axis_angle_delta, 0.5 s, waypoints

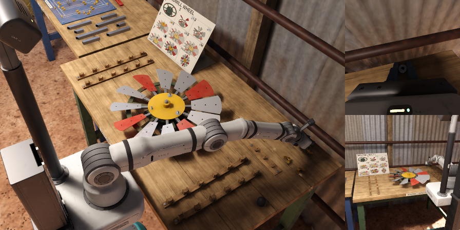R 976 -162 15, 78 -10 -61, -12 -99 0, 23. Base. Camera -79 -660 1202, 36 58 -73, 86 -51 2

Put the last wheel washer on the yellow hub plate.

position: -0.3 -0.1 0.4; rotation: 0.98 0.21 0.03 0.2; gripper: 0.1
base: 0.0 0.0 0.0
